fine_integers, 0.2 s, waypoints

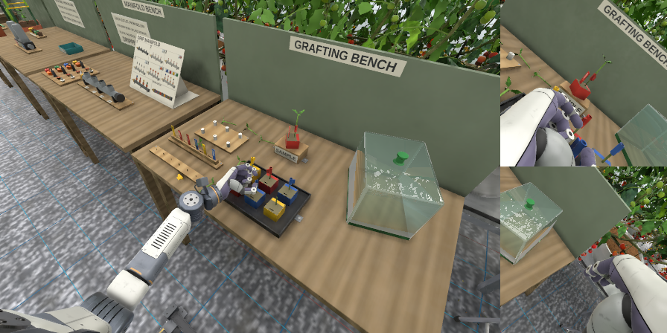R 393 -517 411, 0 0 -100, 100 0 0, 96, tips 15 -12 123, 21 106 124, 4 106 125, -13 107 122, -28 104 102. L 616 122 108, 27 -95 -16, -96 -26 -10, 15, tips 17 -25 107, 17 -69 108, 6 -43 75, -10 -40 66, -21 -39 60. Base. Head 15 45. Camera 129 21 666, 68 18 -71, 26 -97 0
39269,-51744,41117,22215,22214,1,9600,1492,-1205,12306,2112,10565,12424,394,10633,12532,-1255,10669,12163,-2813,10437,10222,61612,12155,10814,15047,-12603,13849,1545,1741,-2546,10673,1693,-6874,10824,585,-4307,7452,-950,-4004,6558,-2139,-3904,5996,0,0,0,2580,7839

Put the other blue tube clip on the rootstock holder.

39278,-51729,41114,22207,22212,-3,9600,1492,-1200,12307,2112,10562,12425,393,10631,12533,-1256,10666,12164,-2813,10435,10223,61600,12256,9716,15110,-12538,13913,1576,1743,-2554,10673,1685,-6836,10811,583,-4318,7455,-957,-3990,6500,-2128,-3903,5983,1,6,-1,2573,7839
